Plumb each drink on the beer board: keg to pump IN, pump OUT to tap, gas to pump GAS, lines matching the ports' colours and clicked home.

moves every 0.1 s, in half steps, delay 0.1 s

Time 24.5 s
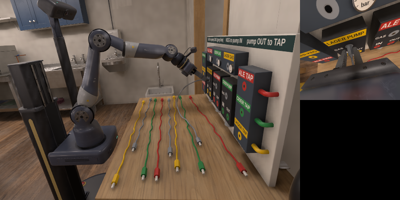C519 R569558470577564492490499400026e444497458

R486496498
R467488499502500500506
R451484496502508502500
R439486490500520502500
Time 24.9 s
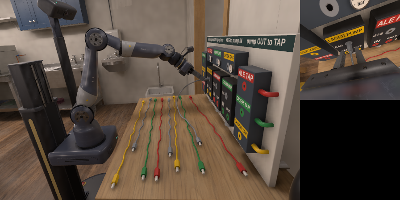C519 R562556469576564491488500401032e438494457

R446496470500530502500
R462510444500536502500
R474520427501538504500
R475522425501538504500
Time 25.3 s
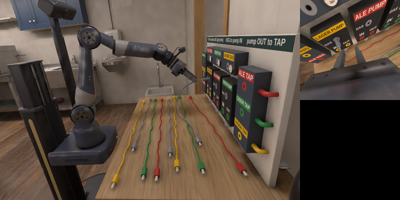C519 R553558459570565472463500407032e433493456

R474522427500536502500
R473524425502536502500
R473522425502536502500
R474520427500538502500
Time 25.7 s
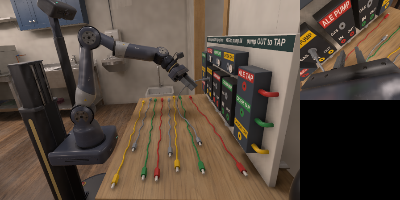C519 R547563441558567454437501422032e435493455

R474522429500538502500
R475522425502538502500
R473522425502536502500
R474520429502536502500
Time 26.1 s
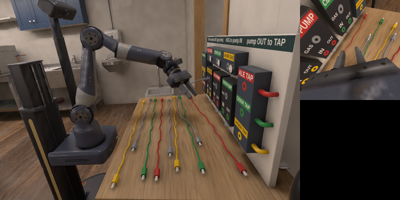C519 R542567427544568442420501440032e439494453

R474522427502536502500
R474520429502536502500
R477524433502536502500
R481530436502536502500
